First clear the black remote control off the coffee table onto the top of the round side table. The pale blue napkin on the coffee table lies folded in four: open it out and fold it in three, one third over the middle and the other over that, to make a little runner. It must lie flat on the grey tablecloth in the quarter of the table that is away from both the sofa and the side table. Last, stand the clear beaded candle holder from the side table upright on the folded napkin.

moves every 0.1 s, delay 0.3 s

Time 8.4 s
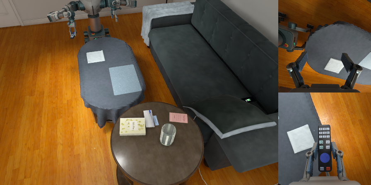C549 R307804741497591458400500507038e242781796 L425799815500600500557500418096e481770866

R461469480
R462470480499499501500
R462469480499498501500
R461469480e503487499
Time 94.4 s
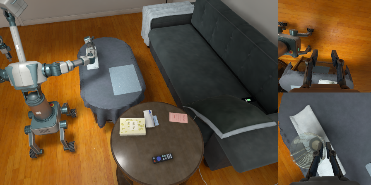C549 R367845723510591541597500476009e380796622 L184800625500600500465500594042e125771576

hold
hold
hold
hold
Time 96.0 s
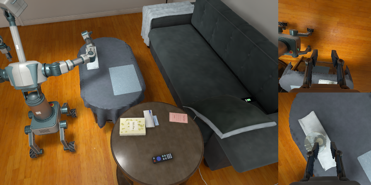C549 R364826718510590542597500476036e383790619 L184800625500600500465500594042e125771576

R475485459
R481488469
R488492481
R494496491
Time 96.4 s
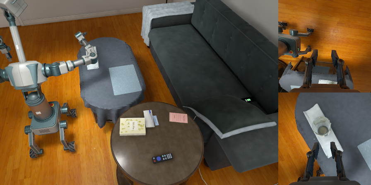C549 R353818700510590542597500476036e390787611 L184800625500600500465500594042e125771576

hold
hold
R500499499
hold
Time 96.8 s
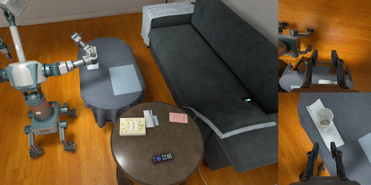C549 R347815691510590542597500476036e391786609 L184800625500600500465500594042e125771576

hold
hold
hold
hold
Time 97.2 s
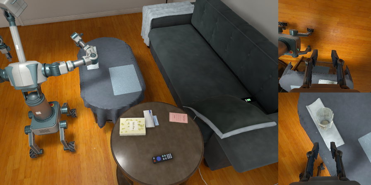C549 R347815691510590541597500476036e391786609 L184800625500600500465500594042e125771576

hold
hold
hold
hold
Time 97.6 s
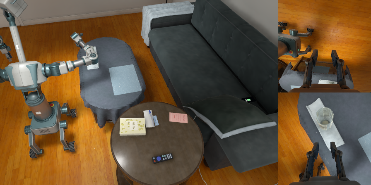C549 R347815691510590541597500476036e391786609 L184800625500600500465500594042e125771576

done
